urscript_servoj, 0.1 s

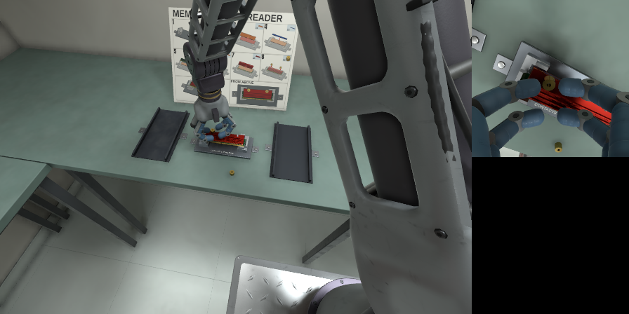R joints -38 39 104 0 37 99, 705 346 40, -1 0 -100, 50 -87 0, 17, tips 18 -17 131, 18 16 131, -18 15 131, -18 -15 131. Torso joints 435. Camera 272 203 546, 58 10 -81, 17 -98 0
servoj([-0.6719, 0.6849, 1.8127, 0.0024, 0.6495, 1.7228])
rq_move(220)
set_thumb([0.018, -0.017, 0.131])
set_index([0.018, 0.016, 0.131])
set_middle([-0.018, 0.015, 0.131])
set_ring([-0.018, -0.015, 0.131])
set_torso([0.435])

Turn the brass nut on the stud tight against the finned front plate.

servoj([-0.6555, 0.6855, 1.8113, 0.0039, 0.6457, 1.1818])
rq_move(223)
set_thumb([0.018, -0.016, 0.130])
set_index([0.018, 0.016, 0.130])
set_middle([-0.018, 0.016, 0.131])
